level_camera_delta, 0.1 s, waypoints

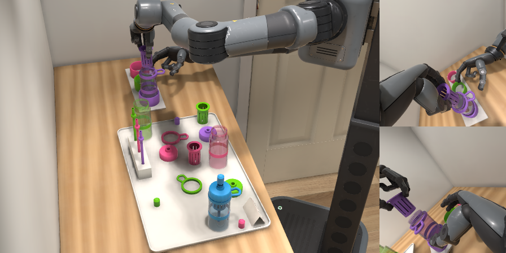R -98 1081 1624, -57 25 -78, -81 0 59, 75, tips 17 1 123, 28 93 125, 6 93 125, -13 40 67. L -146 968 1559, -1 100 0, 34 0 -94, 33, tips 17 -20 124, 26 -70 125, 6 -69 125, -13 -41 61. Camera 1183, 0 64 77, 100 0 0

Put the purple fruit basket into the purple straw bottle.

R500500500501500499499t500500500i500500500m500499500r500500500 L500502500500501500485t501495499i500502499m500503499r500500500
